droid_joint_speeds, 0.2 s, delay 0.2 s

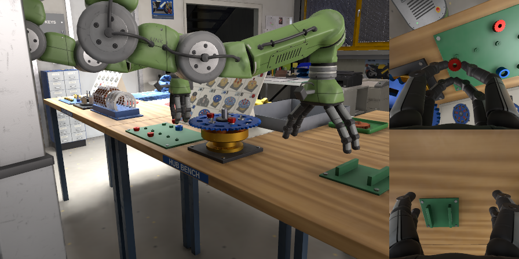R joints 28 -14 77 43 131 132 23, 459 -402 961, 0 -1 -100, 16 99 -1, 126, tips 19 -81 143, 18 80 143, -18 81 143, -18 -81 143. L joints -11 -18 82 36 43 -125 -64, 495 117 941, 0 1 -100, 48 88 1, 20, tips 18 19 146, 18 -17 146, -18 -6 145, -18 5 145. Torso joints 791. Base. Camera -272 -695 1183, 70 67 -25, 69 -72 -3

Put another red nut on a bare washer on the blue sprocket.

[0.00, 0.00, 0.00, 0.00, 0.00, 0.00, 0.00, 0.00, 0.000, 0.000, 0.000, 0.000, 0.000, 0.000, 0.000, 0.000, 0.000, 0.000, 0.000, 0.000, -0.27, 0.92, -0.08, -0.87, 0.02, 0.04, 2.16, 0.96, 0.000, 0.000, 0.000, 0.000, 0.000, 0.000, 0.000, 0.000, 0.000, 0.000, 0.000, 0.000, 0.000, 0.000, 0.000, 0.00]
